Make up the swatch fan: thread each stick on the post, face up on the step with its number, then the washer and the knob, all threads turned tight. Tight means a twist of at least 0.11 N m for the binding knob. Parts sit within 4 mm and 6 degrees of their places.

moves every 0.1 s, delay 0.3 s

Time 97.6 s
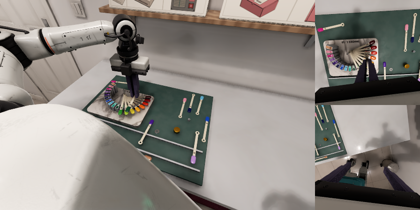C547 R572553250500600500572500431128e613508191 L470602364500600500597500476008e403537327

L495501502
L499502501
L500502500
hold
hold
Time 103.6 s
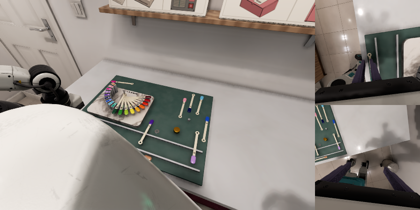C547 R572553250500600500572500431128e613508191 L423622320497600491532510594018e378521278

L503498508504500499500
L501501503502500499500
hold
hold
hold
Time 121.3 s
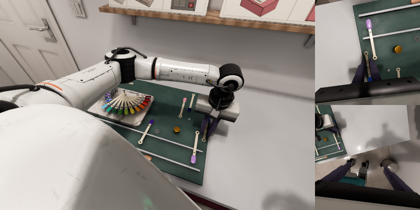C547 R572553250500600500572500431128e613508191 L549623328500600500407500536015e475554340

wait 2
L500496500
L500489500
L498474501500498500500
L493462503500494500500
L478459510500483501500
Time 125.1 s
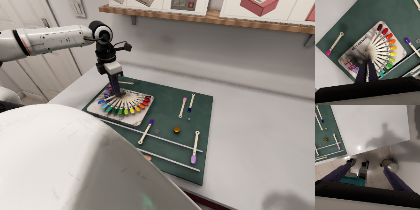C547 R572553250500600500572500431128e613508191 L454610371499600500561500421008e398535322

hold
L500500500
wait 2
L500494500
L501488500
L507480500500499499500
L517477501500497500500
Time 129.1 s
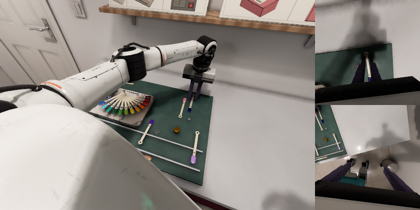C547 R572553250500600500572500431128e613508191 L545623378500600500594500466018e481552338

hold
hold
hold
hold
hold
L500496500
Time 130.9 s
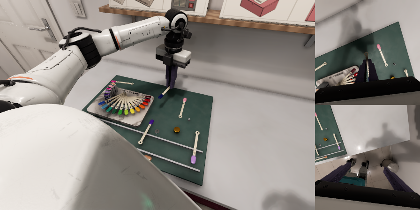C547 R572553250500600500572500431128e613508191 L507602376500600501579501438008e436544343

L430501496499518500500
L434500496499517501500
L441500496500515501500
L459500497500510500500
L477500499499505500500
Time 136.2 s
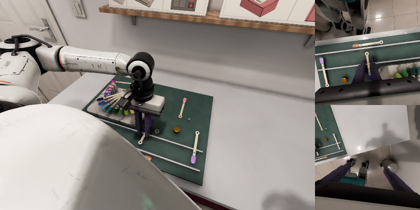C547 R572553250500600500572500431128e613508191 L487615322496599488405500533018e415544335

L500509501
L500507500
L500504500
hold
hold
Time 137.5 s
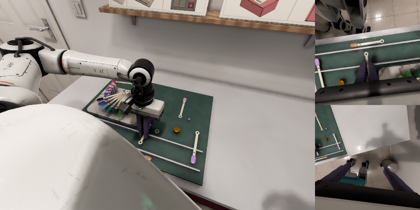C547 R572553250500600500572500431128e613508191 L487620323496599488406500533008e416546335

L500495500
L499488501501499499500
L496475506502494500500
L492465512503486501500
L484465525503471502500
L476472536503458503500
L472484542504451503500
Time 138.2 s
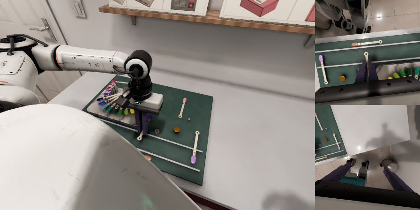C547 R572553250500600500572500431128e613508191 L485610325497600491403499523008e413542333

L470495545504448503500
L469500546504446502500
L469500546504446501500
L470500546504446501500
L470500545504447501500
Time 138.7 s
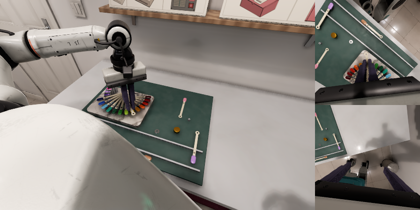C547 R572553250500600500572500431128e613508191 L470602348499600495423496437008e401537325

L472500542503451501500
L476500537502458500500
L484500525502471500500
L492500513501485501500
L497501505501494501500
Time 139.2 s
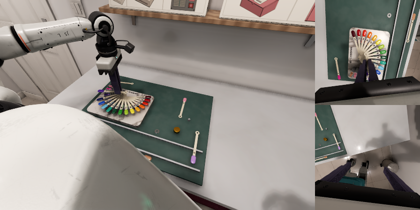C547 R572553250500600500572500431128e613508191 L455602371500600499506499400008e398535322

L500502501
hold
L500501499
hold
hold
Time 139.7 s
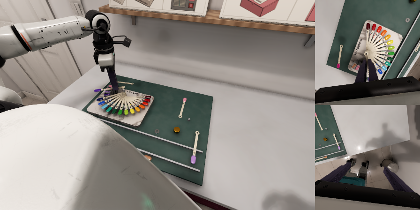C547 R572553250500600500572500431128e613508191 L453603375500600500520501402008e399535323

hold
L500501500
L500502500
L500504500
L501505500
L501509500
L500513500
L500513500
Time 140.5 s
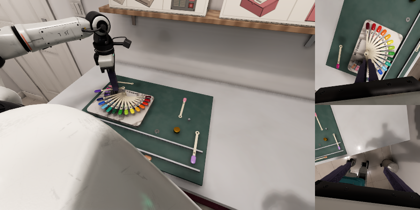C547 R572553250500600500572500431128e613508191 L453604374500600500520500402008e399535323

L500509500500500500510
L500505500
hold
L500500500
hold
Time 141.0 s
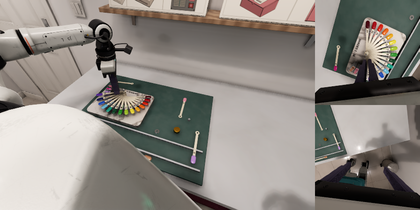C547 R572553250500600500572500431128e613508191 L453609374499600500520500402008e399536323

hold
hold
hold
L501494499
L504487497500499500500
L515482490500494500500
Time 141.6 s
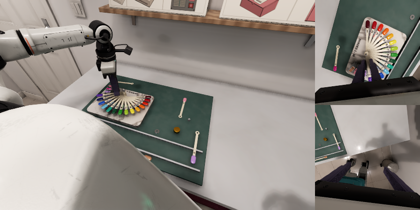C547 R572553250500600500572500431128e613508191 L453610374500600500520500402018e399536323

L529481481500490500500
L544487472500485500500
L554495465499481500500
L558499462499479500500e528509523
L558500461500479500500e534507524
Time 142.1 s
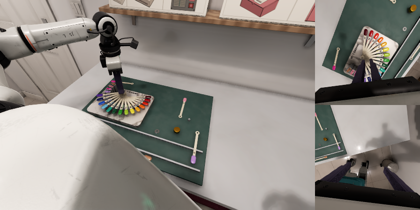C547 R572553250500600500572500431128e613508191 L465601367500600501534501406018e402537326

L559500461500479499500
L559501461499478499500
L559501461499478499500
L559503461500479500500
L559511461500479500500
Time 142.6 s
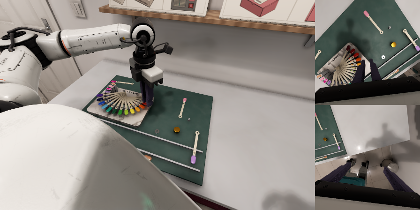C547 R572553250500600500572500431128e613508191 L497601345500600500568500426018e423543339

L558520462499479499500e564513505
L554526464499480499500
L547526469500482499500
L532520479500488499500
L517511489500494499500
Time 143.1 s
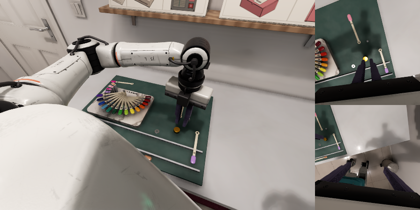C547 R572553250500600500572500431128e613508191 L528609324499600500590501457018e457551344

L506506496
hold
L500502501
hold
hold
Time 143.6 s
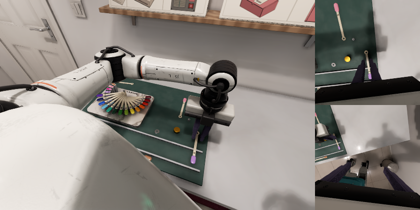C547 R572553250500600500572500431128e613508191 L538615318500600500595500468018e467555342

hold
L500504501500499500500
L500509501
L500511501
L500510501
L501507500
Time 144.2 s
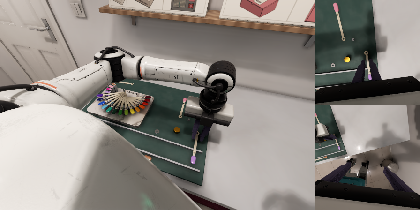C547 R572553250500600500572500431128e613508191 L538617319500600500595500469018e467556342

L501504500
hold
hold
L499500500500500500482
hold
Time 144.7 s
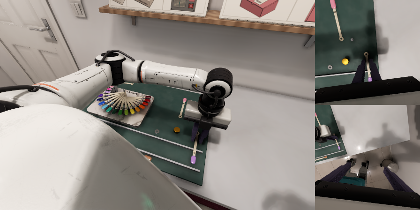C547 R572553250500600500572500431128e613508191 L538621319500600500595500469018e467557341

L500500500
hold
hold
hold
hold
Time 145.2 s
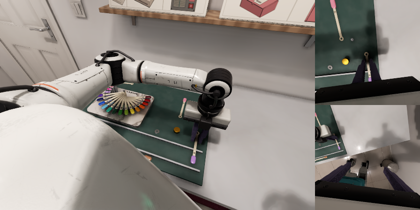C547 R572553250500600500572500431128e613508191 L538621319500600500595500469008e466557341

hold
L500495500
L499488500
L495475503500502500500
L489464508500505500500
L476464517500510500500
L462470526500516501500
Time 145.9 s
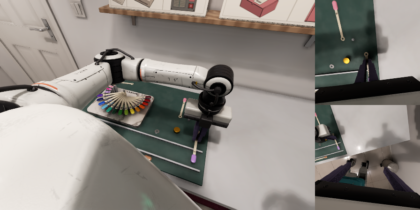C547 R572553250500600500572500431128e613508191 L537615319500600500595500468008e466555342

L451483533500521501500
L444494537500524501500
L442499539499525501500
L441500539500525501500
L441500539500526500500
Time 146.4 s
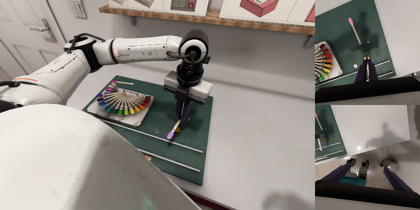C547 R572553250500600500572500431128e613508191 L516602334500600500580500440008e442547344

L442500539500526500500
L442501540500526501500
L442501540501526501500
L442500539501526500500
L444499538501525500500
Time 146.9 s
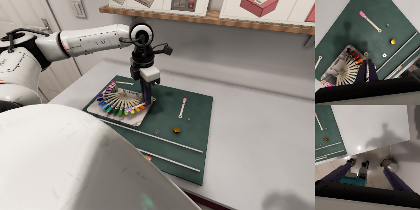C547 R572553250500600500572500431128e613508191 L484602356500600499543499410008e412541333

L452500533501521501500
L462500526500517501500
L476500516500511501500
L489500507501506500500
L496501503
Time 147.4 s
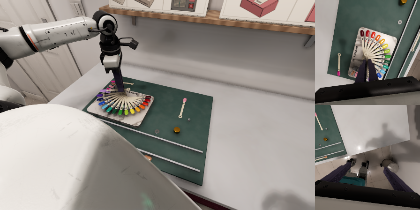C547 R572553250500600500572500431128e613508191 L456602374500600500503500400008e400536324

L499502501
hold
L501501500
hold
hold
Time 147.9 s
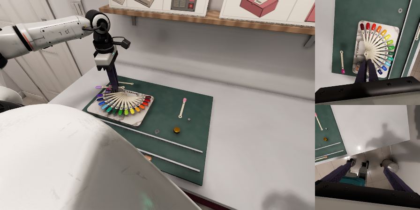C547 R572553250500600500572500431128e613508191 L453603376500600500498500400008e399536323

hold
L500501499
L500502499
L500504500
L500505500
L500509500
L500512500
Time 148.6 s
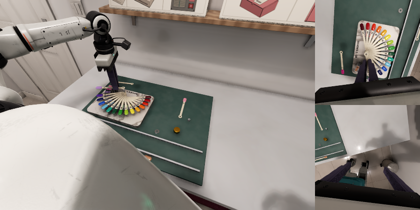C547 R572553250500600500572500431128e613508191 L453604376500600500498500400008e399536323

L500511500
L500508500500500500510
L500504500
hold
hold
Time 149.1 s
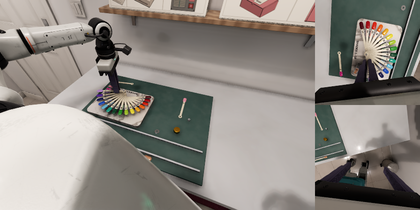C547 R572553250500600500572500431128e613508191 L453609376500600500498500400008e399536323

hold
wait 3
L500494501
L500488502
L501483509500502500500
L502482518500503500500
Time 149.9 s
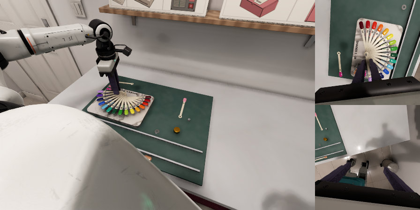C547 R572553250500600500572500431128e613508191 L453609376500600500498500400018e399536323

L504489531500504500500
L505499543500506501500
L506510551500507501500e537509526
L505520552500507500500e543510525
L504527546501506500500e541511520
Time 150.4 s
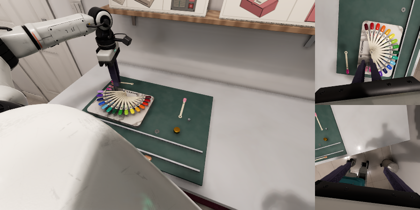C547 R572553250500600500572500431128e613508191 L454602387500600500493500400018e408540331

L503533534501505501500
L501524522502503501500
L500514511
L500507505
L500504502501501500500
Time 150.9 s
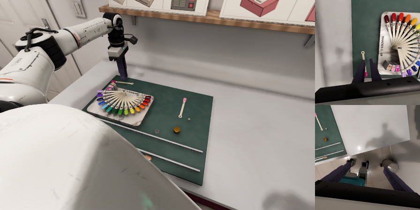C547 R572553250500600500572500431128e613508191 L456614409500600499482499402018e429545341

hold
L500501500
hold
hold
L500506500
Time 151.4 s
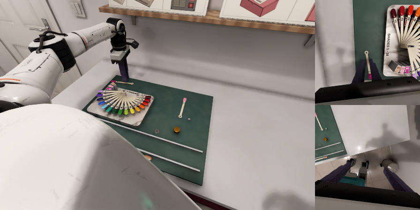C547 R572553250500600500572500431128e613508191 L456617411500600500481500402018e430545341

L499511500500499500500
L499513500
L500512500
L501509500
L501505500
L500502500
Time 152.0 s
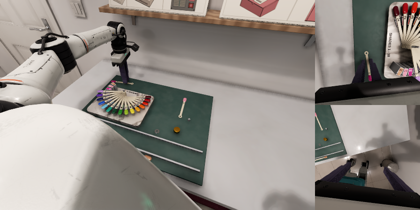C547 R572553250500600500572500431128e613508191 L456621411500600500481500402018e430547341

hold
L500501500500500500482
hold
hold
hold
hold
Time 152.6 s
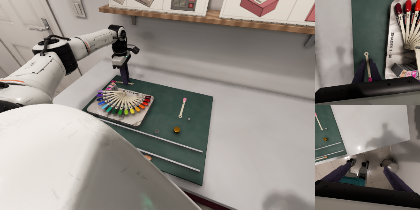C547 R572553250500600500572500431128e613508191 L456623411500600500481500402018e430548341

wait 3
L500496500
L500489500
L499475496
L499463490
L497462475500502500500
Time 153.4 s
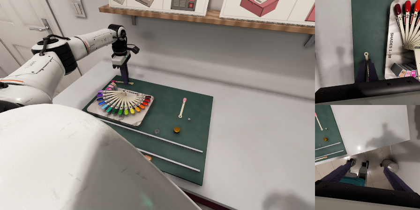C547 R572553250500600500572500431128e613508191 L456621411500600500481500402008e430547341

L496467460
L495476449499503500500
L494487440498503500500
L494495445498503499500
L496499463498502499500
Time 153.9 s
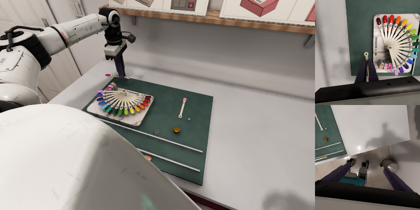C547 R572553250500600500572500431128e613508191 L455603395499600502478502402008e412540333

L499501482
L500503494
L500503499
L500502500
hold
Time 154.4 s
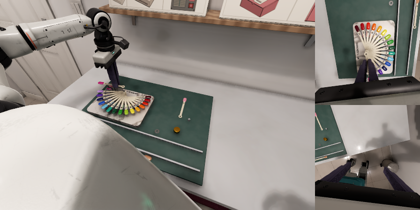C547 R572553250500600500572500431128e613508191 L453602378500600500475500403008e400536324

hold
L501501500
L501502500
L500504500
L500506500
L499510500
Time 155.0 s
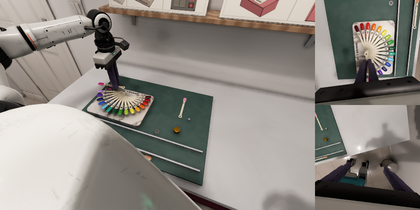C547 R572553250500600500572500431128e613508191 L453603378500600500475500403008e401537325

L500514500500500500510
L500510500
hold
hold
hold
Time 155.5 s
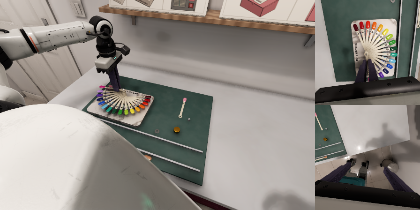C547 R572553250500600500572500431128e613508191 L453608378500600500475500403017e401537325

hold
L501494500500501500500
L503488499500502500500
L513484496500508500500
L526484493500516500500
L542490489500526500500
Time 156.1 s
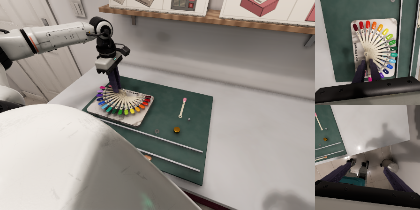C547 R572553250500600500572500431128e613508191 L453606378500600500475500403018e401537325

L555497485500534500500
L564500482500539500500
L568500482500542500500e543509525
L568502482500542500500e550507524
L568506481500542500500
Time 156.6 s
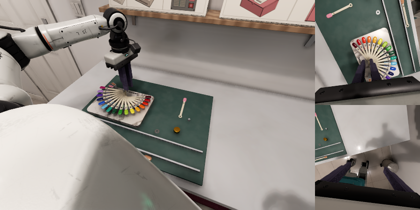C547 R572553250500600500572500431128e613508191 L474601372500600500435500424018e413541334

L567515481500542500500
L565523482500540499500
L556528484500535499500
L545527487500528499500
L528520492501518499500
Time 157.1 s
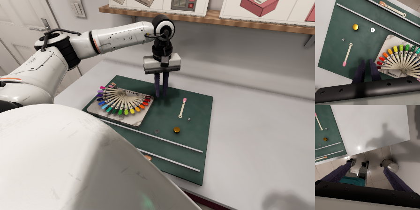C547 R572553250500600500572500431128e613508191 L511606362499600500400499494018e443547344

L514511497501509499500
L505505500
L501503500
hold
hold
